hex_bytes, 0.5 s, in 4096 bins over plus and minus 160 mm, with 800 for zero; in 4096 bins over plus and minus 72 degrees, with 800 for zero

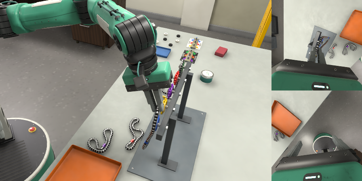R -369 481 361, 0 100 0, -86 0 -51, 110. L 77 437 460, 34 94 -7, -91 34 22, 8. Camera 704, 3 64 77, 100 -5 0

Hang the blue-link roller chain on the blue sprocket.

7FF7FD8008008007FF0008CF8268717FD8408AFFFF
